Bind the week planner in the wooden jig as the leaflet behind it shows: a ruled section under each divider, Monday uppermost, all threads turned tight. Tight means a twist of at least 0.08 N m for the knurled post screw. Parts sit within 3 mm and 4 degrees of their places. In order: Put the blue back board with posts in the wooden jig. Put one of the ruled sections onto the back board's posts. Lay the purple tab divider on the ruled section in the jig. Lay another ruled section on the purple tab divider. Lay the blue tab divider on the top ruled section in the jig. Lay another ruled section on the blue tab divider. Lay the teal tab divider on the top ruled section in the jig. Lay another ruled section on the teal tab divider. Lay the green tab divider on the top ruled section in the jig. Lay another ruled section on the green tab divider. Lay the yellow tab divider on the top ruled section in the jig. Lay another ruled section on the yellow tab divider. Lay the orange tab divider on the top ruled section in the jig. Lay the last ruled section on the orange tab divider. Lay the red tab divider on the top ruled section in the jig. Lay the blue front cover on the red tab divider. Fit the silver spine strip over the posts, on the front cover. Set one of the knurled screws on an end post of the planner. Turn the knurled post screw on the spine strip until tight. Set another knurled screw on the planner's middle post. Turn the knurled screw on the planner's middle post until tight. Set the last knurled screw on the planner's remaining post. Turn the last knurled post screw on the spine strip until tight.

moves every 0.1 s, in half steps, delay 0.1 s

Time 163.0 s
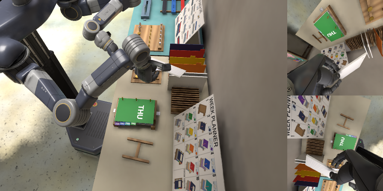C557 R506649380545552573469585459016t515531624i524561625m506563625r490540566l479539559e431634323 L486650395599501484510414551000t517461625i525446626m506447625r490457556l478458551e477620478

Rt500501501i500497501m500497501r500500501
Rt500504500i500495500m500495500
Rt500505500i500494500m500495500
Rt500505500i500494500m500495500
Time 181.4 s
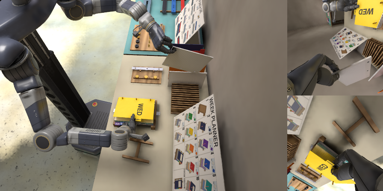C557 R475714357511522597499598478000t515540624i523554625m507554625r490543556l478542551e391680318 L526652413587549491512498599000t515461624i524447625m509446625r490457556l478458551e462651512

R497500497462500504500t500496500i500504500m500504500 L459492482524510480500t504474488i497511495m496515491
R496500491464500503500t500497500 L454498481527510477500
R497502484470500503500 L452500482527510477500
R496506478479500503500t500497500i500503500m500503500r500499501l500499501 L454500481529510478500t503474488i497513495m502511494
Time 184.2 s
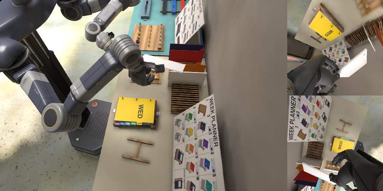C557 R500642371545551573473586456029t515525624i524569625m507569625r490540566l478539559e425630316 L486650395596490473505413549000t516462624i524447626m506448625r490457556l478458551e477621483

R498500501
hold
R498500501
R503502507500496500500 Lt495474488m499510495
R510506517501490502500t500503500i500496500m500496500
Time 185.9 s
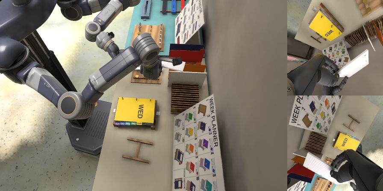C557 R508649385530551581478586453004t515535624i524554626m507554626r490540566l478539559e435631328 L486650396596490473505413549000t514462624i523447625m505447625r490457556l478458551e477621483

Rt500503499i499498499m499498499
Rt501511496i499495498m499495497r500500498l501500498 Lt497480492i498509497m500508496
Rt502519492i498493496m499491494r500500497 Lt499493498i499503499m500503499
Rt502521492i498491496m499490495r500500497l501500497 L496500502t500501500i500499500m500499500
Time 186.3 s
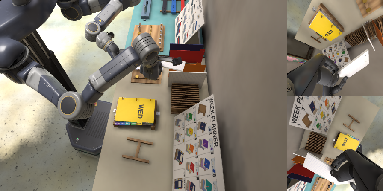C557 R508649385530551581478586453001t515537624i524553625m506553625r490540565l479539558e435631327 L486650396596490473505413549000t514462624i523447626m505447625r490457556l478458551e477621483

Ri498490496m499489495r500500497 Lt500502500i500498500m500498500
Rr500500497l501500498 Lt500502500i500497500m500496500
Rr500500497l501501498 Lt500503499i500496500m500495500
Rr500500497l500500498 Lt500504499i500493499m500494500r500502504l501502503
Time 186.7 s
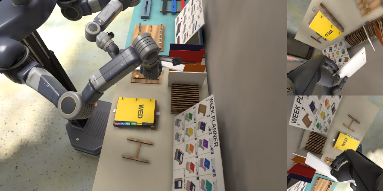C557 R508649385530551580478586453000t515537624i524552625m506552625r490540561l479539555e435631328 L486650396596490473504413549006t514465624i523444626m505444625r490457556l478458551e477622483

Lt500503500i500495500r500501504l500501503
Rr500501497l500500498 Lt500501500m501497500r500502507l501502505
Ll500501503
L496498500t501499500r500500504
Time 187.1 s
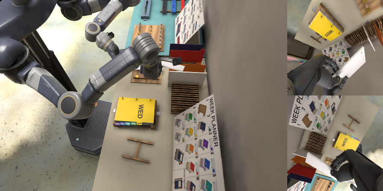C557 R508649385530552580478586453000t515537624i524552625m506552625r490541558l479540553e435631328 L486650396596490473504413549015t514468624i523438626m506439625r490459562l478460556e477621483

Rm499491495r499501499l500501499 L490498502r500500502l500500502
R497498497 L483500506r500500502
R493502479502500499500 L466502511498500501500r500500502
R487506458504498498500r500501499l500501499e479508472 L455504516497498503500l501500501
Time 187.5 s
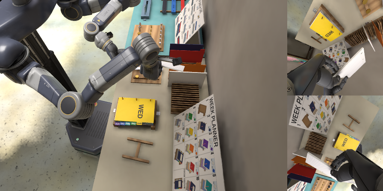C557 R508649384530551581478586453000t515537624i524552625m506552625r490542557l478541552e435631327 L483650396596490473504413549014t515468624i523438626m506439625r490460565l478461558e477622482

R475514430508498498500e461520454 L470500520493496510500l501500501
R464526411512496497500e448536445 L495498522489492518500
R455540406516494497500 L519500527483490525500l500500501
R450550415520494495500 L538500531479488527500
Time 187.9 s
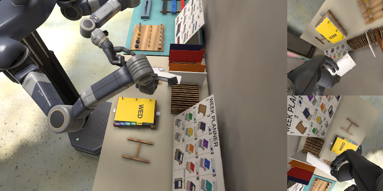C557 R503654368529545584481589459000t515537624i524552625m506552625r490542556l478542551e427636318 L479651401597498478511417555014t515468624i523438626m506439625r490459566l479461559e477624483

R444562427522494494500 L546502534479486527500
R441570435523492494500 L548504533478488528500t500498500i500502499m500502500
R439576444526490495500e427574485 L548508533478488528500t500496499i500503499m500502499
R439582453526490495500e430572497 L549512535478486528500t500499500i500502500m500501500
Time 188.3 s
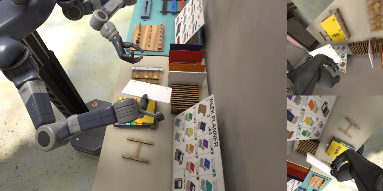C557 R491667352526529592486596474000t515537624i524552625m506552625r490542556l478542551e410653310 L490653408598517486522431569012t515467624i523439625m506440625r490459566l478461559e472631500

R442590465526492495500e436572510 L549514535477486526500t500496499i500502499m500502499r500500499
R446596479524492495500e443568520 L552516536477486526500t501490497i499505498m500504498r500500497l501500498
R454598497522492494500e455562527 L552520538477486526500t500500501i500501500m500500501r500501500l501500500
R463598510518494496500e466556531 L552524538476486524500t500497499i500502500m500501500r500500499l500500499
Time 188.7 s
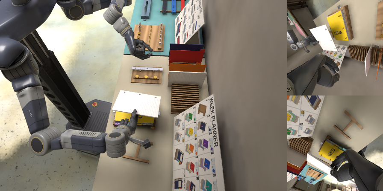C557 R479687346521510597492599492000t515537624i524552625m506552625r490542556l478542551e395669311 L501657416593535492526449582001t516460622i523444624m506443623r490460564l479461558e464640513

R475588522513496499500e480544529 L552530538476486524500t499506502i501496502m500497502r500500502l500500501
R486570526506498499500e491530524 L555534538476484524500i500497501m500499501
R496544520t502522491r500501500 L556540540473484523500
R498524510 L557548542472484520500
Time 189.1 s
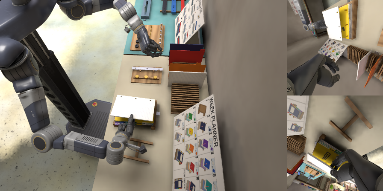C557 R474704350518501598493600500000t515537624i524551625m506552625r490542556l478542551e390679317 L513665424586550494523470592009t515465624i523441625m506441625r490460566l479461559e456649519

R498510505 L557560542472486515500
L553570539474486510500
L544580533476488500500
L533584524481492491500e447564494
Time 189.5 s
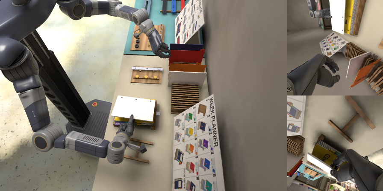C557 R474706351518501598493600500000t515537624i524551625m506552625r490543556l478542551e389680319 L525679432581557492515492599010t515465624i523440625m506441626r490460566l479461559e446662521

L518568516486494489500e457546493
L506544508493496490500e471532494
L500520504498500492500
L498504501
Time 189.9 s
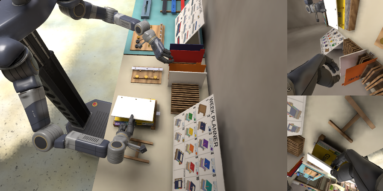C557 R474706351518501598493600500000t515537624i524551625m506552625r490543556l478542551e389680319 L529692435586551491511500599010t515465624i523440625m506441626r490460566l479461559e437673520

L497498499500500500500
L497498499
hold
L498498501
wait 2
R501502511500496496500 L497512503
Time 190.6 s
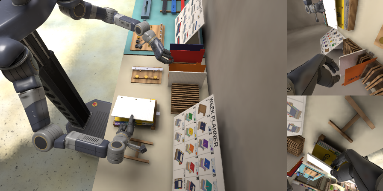C557 R474706351518501598493600500000t515537624i524551625m506552625r490543556l478542551e389680318 L530692435586550490511500599010t515465624i523440625m506441626r490460566l479461559e436674520

R502504519499492494500 L497528503498500501500
R503506525499490494500 L497540503
R504508522501492493500 L497544503
R502508514 L496540502
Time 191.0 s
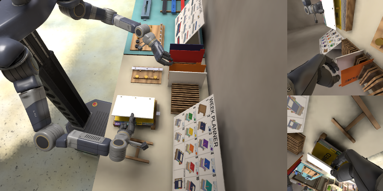C557 R475707354513501599497600499000t515537624i524551625m506552625r490543556l478542551e391680319 L530697436586551490511501599010t515465624i523440625m506441626r490460566l479461559e434675520

R498508505499498498500 L498532501t500496500i500504500m500505500
R496510500 L497520499t500495500i500505500
R497510499 L498508501t500495500i500505500m500506500
R498506501502502499500 Lt500496500i500506500m500505500
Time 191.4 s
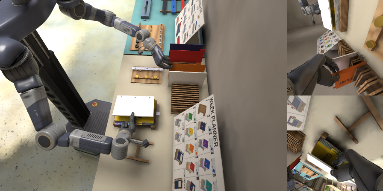C557 R475710356511501599499600499000t515537624i524551625m506552625r490543556l478542551e392681320 L529705436586550490511501599004t515463624i523443626m506444626r490460566l479461559e433678518

R498504501502504499500 Lt500496500
R497502499500506500500 L498496501t501491497i499504498m499505497r500500499l500500499
R497500499500506500500 L498490501t503480491i498508495m499509494r500500497l500500497
R496500500500506500500 L498472501t504472486i497512494m499512492l501500497
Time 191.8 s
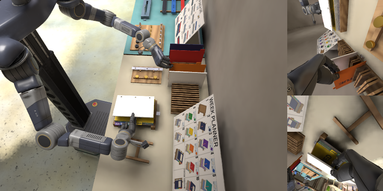C557 R475711356514501599499600499000t515537624i524552625m506552625r490543556l478542551e391682321 L529705436586551490511501599000t515460625i524447626m506448626r490460566l479461559e433678518

R496502502 L497448499t504474487r500500497
L497422499m498513493r500500497l501499498
R498502501500496500500 L498400501t503475488l501500498
R500504500 L498392501r500500497l500500498
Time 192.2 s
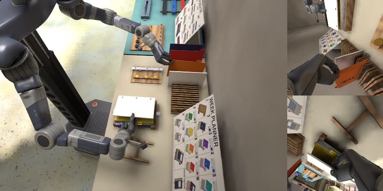C557 R475712356516501599499600499000t515537624i524552625m506552625r490543556l478542551e389683322 L529695436586551490511501599000t516458624i523447625m509448625r490460562l479460556e435675520

R500504500 L497390499m496514492l500500498e538450516
R498502501500498500500 L497390499i497513494r500499497l500500498e540444515
L497394499e538444511
L497420499r500499498l500499498e528456507
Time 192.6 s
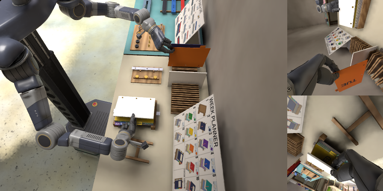C557 R475713356514501599499600499000t515537624i524552625m506552625r490543556l478542551e391682321 L529671436586551490511501599000t516458624i523447625m509448625r490460559l479460553e442665523

L497448499e517472503
L498474501e509488500
L498492501499500498500i498512495r500499499l500499499e504498498
hold
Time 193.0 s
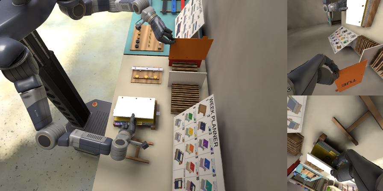C557 R475713356514501599499600499000t515537624i524552625m506552625r490543556l478542551e391682321 L529659436586551490511501599000t516458624i522447625m509448625r490459557l478459551e447658524

hold
R498500501493500499500 L492498497504502498500r499499499
R498500501485498500500t501517494i498494497m499494497 L484496490507504497500
R497500503475496503500t500506498i499498499m500498499 L474494477515506493500
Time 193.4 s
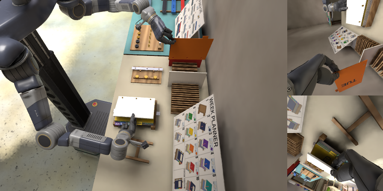C557 R475713356514503599499600497000t515537624i524552625m506552625r490543556l478542551e391682321 L529659435586550490512500599000t516458624i523447625m509448625r490458556l478458551e447657524

R497500503466496502500t500499500i500501500m500501500e507480481 L463492468520508491500
R499498503464498503500t500498500i500502500m500502500 L460492466524510489500
R500498504462500504500t500497500i500503500m500503500 L457492465526512490500
R498498501462500504500t500496500i500504500m500504500 L456492463526512490500
